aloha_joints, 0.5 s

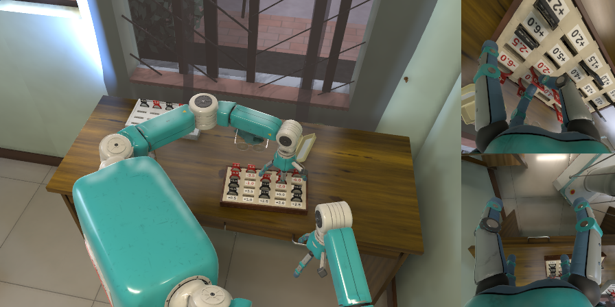R joints 75 71 -41 119 103 -108 -23, 397 -278 181, 0 0 -100, 0 100 0, 126, tips 0 -73 123, 72 0 123, 0 72 123, -72 0 123. L joints 92 28 -74 67 -89 89 -72, 555 75 64, 0 0 -100, -63 -78 0, 8, tips 0 10 123, 78 0 121, 0 -11 123, -76 0 121. Torso joints 301. Base. Camera -80 -592 1197, 35 56 -75, 85 -53 0
[1.611, 0.497, -1.285, 1.177, -1.562, 1.554, -1.251, 0.06, 0.000, 0.010, 0.123, 0.078, 0.000, 0.121, 0.000, -0.011, 0.123, -0.076, 0.000, 0.121, 1.310, 1.238, -0.724, 2.080, 1.797, -1.883, -0.402, 1.00, 0.000, -0.073, 0.123, 0.072, 0.000, 0.123, 0.000, 0.072, 0.123, -0.072, 0.000, 0.123, 0.301, 0.000, 0.000, 0.000]

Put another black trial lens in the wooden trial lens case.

[1.628, 0.510, -1.276, 1.186, -1.549, 1.572, -1.249, 0.13, 0.000, 0.015, 0.123, 0.094, 0.000, 0.111, 0.000, -0.015, 0.123, -0.096, 0.000, 0.109, 1.310, 1.238, -0.724, 2.081, 1.797, -1.883, -0.402, 1.00, 0.000, -0.073, 0.123, 0.072, 0.000, 0.123, 0.000, 0.072, 0.123, -0.072, 0.000, 0.123, 0.301, 0.000, 0.000, 0.000]
